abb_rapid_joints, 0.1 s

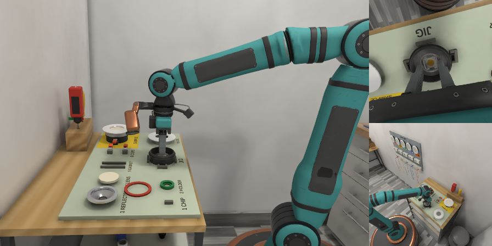R joints 2 -11 122 0 69 -19, 519 -18 54, 0 0 -100, -29 96 0, 31. Camera 309 818 418, 16 -94 -30, -98 -18 6
MoveAbsJ [2.2,-11.2,122.0,-0.3,69.2,-19.0], vmax, fine, tool0;
g_MoveTo 30.7;

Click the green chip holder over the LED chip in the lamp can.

MoveAbsJ [2.2,-11.4,121.6,-0.3,69.8,-19.1], vmax, fine, tool0;
